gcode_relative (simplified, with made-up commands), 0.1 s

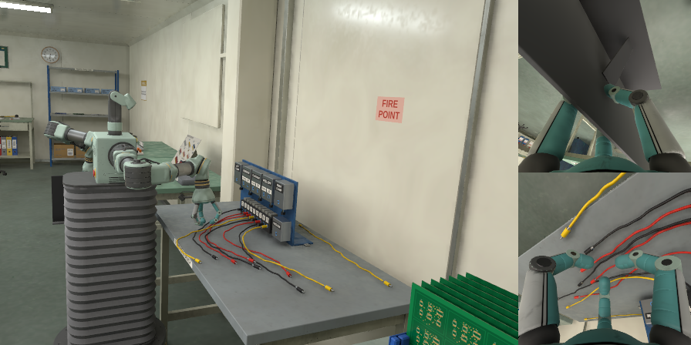R 321 -504 122, 8 -13 -99, 86 51 0, 34, tips 0 -25 133, 22 12 133, -21 12 133. L -65 677 51, -2 25 -97, 3 -97 -25, 0, tips 0 7 146, 5 -6 146, -4 -6 145. Base. Camera -179 -2113 650, 40 90 -18, 91 -40 6

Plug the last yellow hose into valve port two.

T1 G91 G1 X-11.2 Y-15.2 Z0.7 A0.4 B0.1 C-3.2 S34.0
T2 G91 G1 X-0.3 Y-0.2 Z0.1 A0.0 B0.0 C0.0 S57.4
